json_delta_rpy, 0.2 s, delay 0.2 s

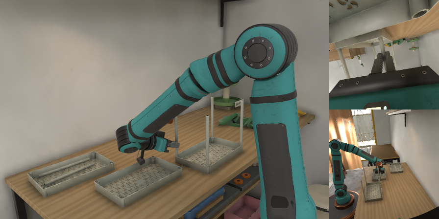R 538 -226 83, -30 -88 -36, 95 -32 0, 11. Base. Camera -16 685 518, 53 -81 -26, -84 -54 -4

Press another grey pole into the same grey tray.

{"arm": {"position": {"x": 0.5, "y": 0.3, "z": 0.4}, "rotation": {"roll": -0.2, "pitch": 0.2, "yaw": 0.0}, "grip": 0.23}}
